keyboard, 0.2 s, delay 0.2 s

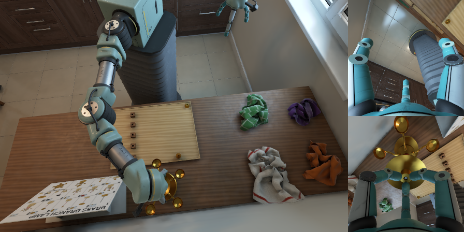R -79 710 10, 2 100 1, -47 0 88, 19, tips 0 -19 132, 15 8 133, -15 8 133. L 264 584 752, 0 100 0, -34 0 -94, 142, tips 0 82 147, 71 -41 147, -71 -41 147. Base. Camera 1010, -2 92 39, 100 2 0

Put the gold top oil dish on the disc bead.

R> f9 x15
